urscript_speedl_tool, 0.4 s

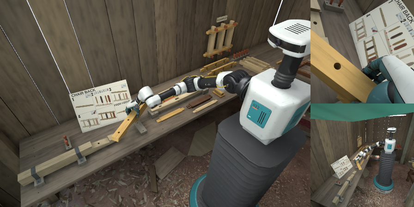R -197 851 876, 0 100 -1, -95 0 32, 41, tips 15 18 124, 22 75 125, 4 75 125, -12 74 121, -29 72 110. Base. Camera 1019, -4 65 76, 100 6 0

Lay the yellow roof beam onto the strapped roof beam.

speedl(in_tool([-0.005, 0.002, 0.002, 0.00, 0.00, 0.00]), a=5)
rq_move(184)
set_thumb([0.000, 0.000, 0.000])
set_index([0.000, 0.000, 0.000])
set_middle([0.000, 0.000, 0.000])
set_ring([0.000, 0.000, 0.000])
set_little([0.000, 0.000, 0.000])
set_base([0.001, 0.009, 0.038])
